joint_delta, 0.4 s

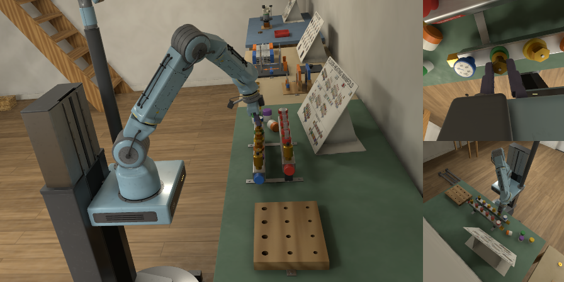R joints -7 34 40 107 -56 52 58, 490 282 949, 20 1 -98, -1 -100 -1, 21. Torso joints 488. Base. Camera 536 -1172 1591, -15 89 -44, 99 11 -11

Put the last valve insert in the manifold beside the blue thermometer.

R491513487508491481520479 B500500500
